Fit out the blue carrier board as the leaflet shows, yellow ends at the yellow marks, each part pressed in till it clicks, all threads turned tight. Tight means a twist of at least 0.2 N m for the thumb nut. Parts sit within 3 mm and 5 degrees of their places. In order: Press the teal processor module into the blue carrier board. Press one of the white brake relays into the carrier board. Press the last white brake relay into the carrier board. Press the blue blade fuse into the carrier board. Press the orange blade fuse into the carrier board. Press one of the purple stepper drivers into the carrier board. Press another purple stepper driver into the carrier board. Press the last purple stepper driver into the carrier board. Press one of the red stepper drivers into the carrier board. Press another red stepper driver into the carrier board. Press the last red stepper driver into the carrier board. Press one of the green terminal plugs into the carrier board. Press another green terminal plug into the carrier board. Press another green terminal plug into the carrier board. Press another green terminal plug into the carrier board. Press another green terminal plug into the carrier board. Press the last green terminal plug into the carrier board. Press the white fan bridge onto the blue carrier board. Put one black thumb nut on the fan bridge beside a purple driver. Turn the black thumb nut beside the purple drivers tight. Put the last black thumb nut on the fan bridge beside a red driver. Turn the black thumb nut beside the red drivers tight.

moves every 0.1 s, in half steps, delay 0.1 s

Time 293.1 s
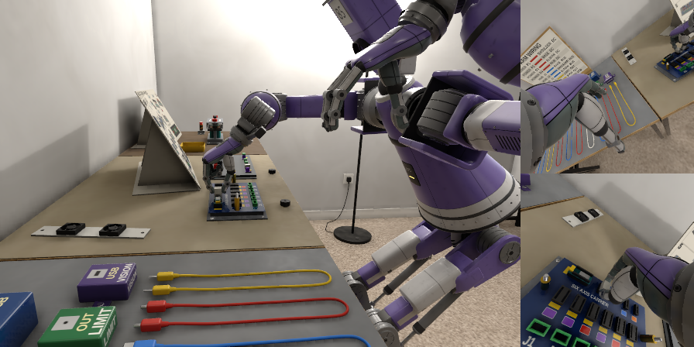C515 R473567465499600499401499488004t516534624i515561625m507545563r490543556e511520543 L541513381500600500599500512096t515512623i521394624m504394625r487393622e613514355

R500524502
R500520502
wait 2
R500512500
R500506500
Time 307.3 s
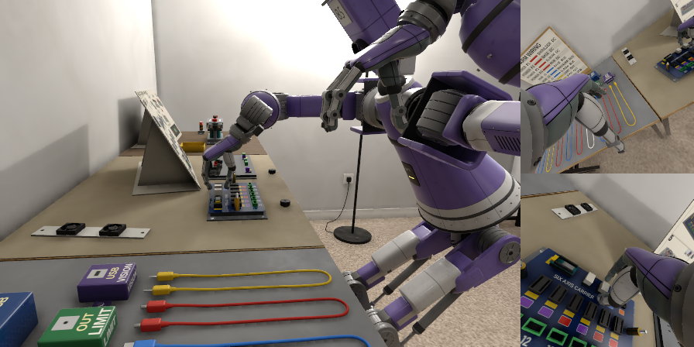C515 R472567474500600500401500489017t515524624i515569626m507543571r490542562e513520551 L541513381500600500599500512096t515512623i521394624m504394625r487393622e613514355

R500470504m500500502
R499452518
R500442536500504500500t500503500i500494499
R501454556500518500500t500505500
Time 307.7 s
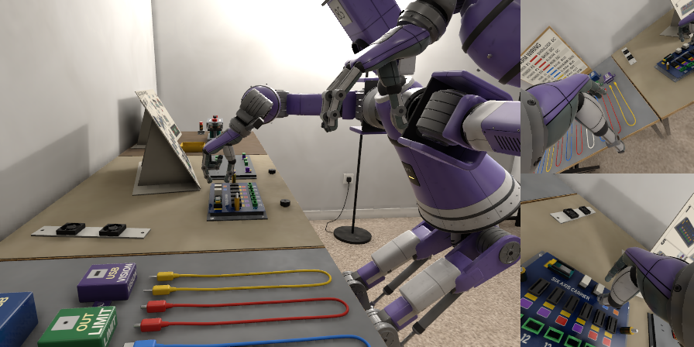C515 R472561475499600500401499489017t515524624i515569626m507543574r490541566e514516553 L541513381500600500599500512096t515512623i521394624m504394625r487393622e613514355

R500470570502530502500
R500488576502536502500t500502500i500499500
R498496576502538502500t500507498i501493498m500500499
R500498578502538500500t499502500i500499500m500500501
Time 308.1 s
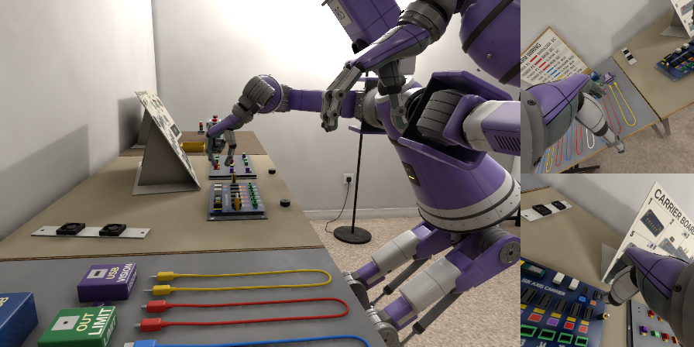C515 R472554491498600501401498511010t516528624i515564625m507543574r490541566e518513563 L541513381500600500599500512096t515512623i521394624m504394625r487393622e613514355

R500500578504538500500t500506499i501494499m499500500
R500500578504538502500t501513496i502488496m500500497r500500497
R500500578504538502500t500502500i500499500m500501500r500499500
R500500578502538502500t500495502i499506502m500500501r500500501e520492531
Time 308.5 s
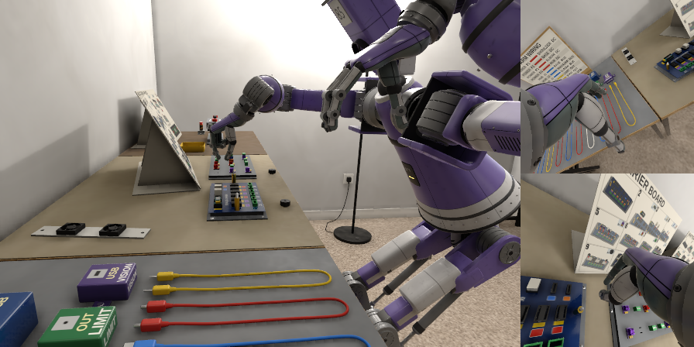C515 R472554506498600503406497535000t516535623i516557624m506543573r490541565e521513568 L541513381500600500599500512096t515512623i521394624m504394625r487393622e613514355

R498502580502538502500t499491503r500500502
R498500578502538502500
R500502578504538502500e521486527
R500500578504538502500e521478525
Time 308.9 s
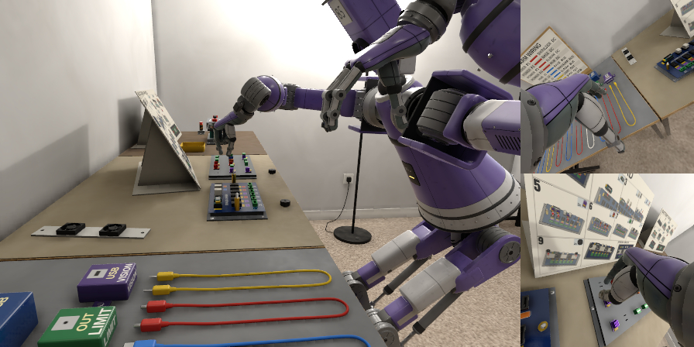C515 R472554525497600505422495562007t515531625i516562626m506543574r490540566e526511576 L541513381500600500599500512096t515512623i521394624m504394625r487393622e613514355

R500498580502538502500e521470521
R500500578502538502500e521472521
R500500578502538502500e519482519
R500502580504538502500e515492517
